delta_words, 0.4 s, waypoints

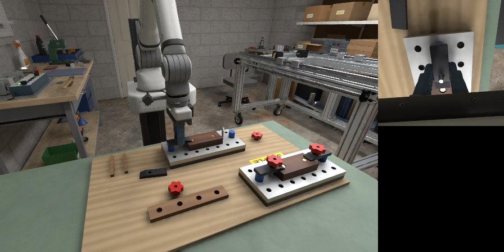R -35 327 531, 0 100 0, -35 0 94, 25. Base. Camera 404, 0 47 88, 100 1 0

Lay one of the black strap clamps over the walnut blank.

R down 2 ccw 1 open 12 B500500500
